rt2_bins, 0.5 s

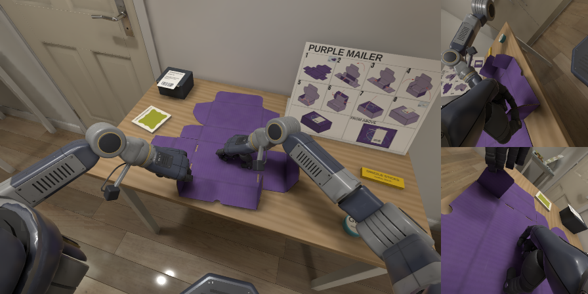R 505 54 779, 2 1 -100, 19 98 1, 30, tips 15 16 107, 16 78 108, 6 44 74, -10 40 66, -22 39 59. L 384 195 842, 29 0 -96, -4 100 -1, 0, tips 18 -37 106, 19 -51 108, 7 -44 68, -10 -40 60, -21 -40 55. Base. Head 12 52. Camera 102 15 1385, 60 13 -79, 21 -98 0

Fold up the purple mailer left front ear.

0 128 128 128 128 128 128 177 127 128 128 128 127 128 128 128 128 128 128 128 128 128 128 165 128 134 127 164 129 255 128 128 128 128 128 128 128 128 125 128 127 126 127 127 125 128 128 128 128 128
